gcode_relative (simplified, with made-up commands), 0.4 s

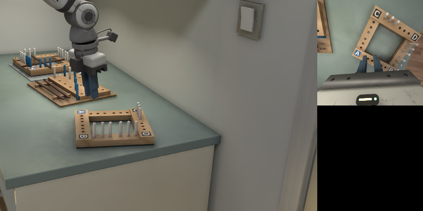R 575 56 905, 13 2 -99, 20 -98 0, 18. Base. Camera 107 -962 1303, 53 77 -36, 83 -55 5

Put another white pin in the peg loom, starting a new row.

G91 G1 X37.8 Y86.8 Z-0.2 A0.2 B-2.3 C0.8 S17.8
